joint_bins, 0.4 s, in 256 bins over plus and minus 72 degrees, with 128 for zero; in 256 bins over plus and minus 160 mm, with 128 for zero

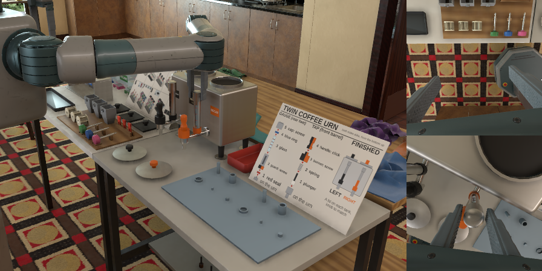R joints 88 28 -86 83 -92 92 -136, 688 -152 260, 0 0 -100, 19 -98 0, 44. L joints 124 80 -98 119 -72 109 -138, 420 473 431, 0 0 -100, 0 -100 0, 128. Torso joints 760. Base. Camera -402 -1267 790, 65 64 -41, 71 -71 1

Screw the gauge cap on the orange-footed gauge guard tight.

128 128 128 128 128 128 128 8 128 128 128 128 128 128 128 255 128 128 128 128
